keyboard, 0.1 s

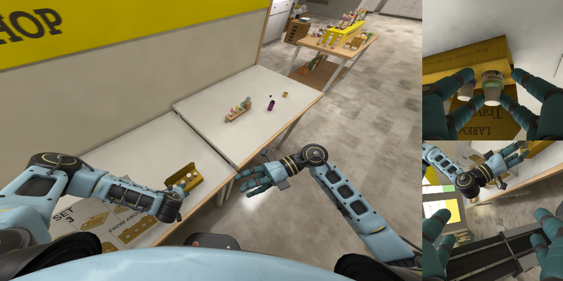R 109 456 160, -87 41 -28, 39 91 12, 99, tips 19 -58 131, 19 58 131, -19 58 131, -19 -58 131. L -165 664 211, -16 85 50, -94 3 -34, 43, tips 18 29 131, 19 -30 131, -19 -17 130, -19 16 131. Base. Camera 1542, 0 79 61, 100 0 0

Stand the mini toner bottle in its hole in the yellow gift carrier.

L> x1
